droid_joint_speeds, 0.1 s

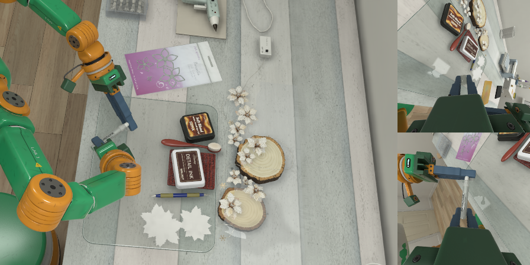R joints 49 116 -83 119 150 -51 -28, 240 -246 132, 25 68 -69, 1 -71 -70, 14. L joints 78 -10 -97 69 -90 37 -105, 335 -236 110, 2 -71 -70, -1 -70 71, 13. Torso joints 753. Camera -180 -776 1358, 43 29 -86, 72 -68 13

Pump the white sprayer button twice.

[0.00, 0.00, 0.00, 0.00, 0.00, 0.00, 0.00, 1.00, 0.05, 0.02, -0.04, 0.15, -0.11, -0.03, 0.21, 1.00, 0.000]
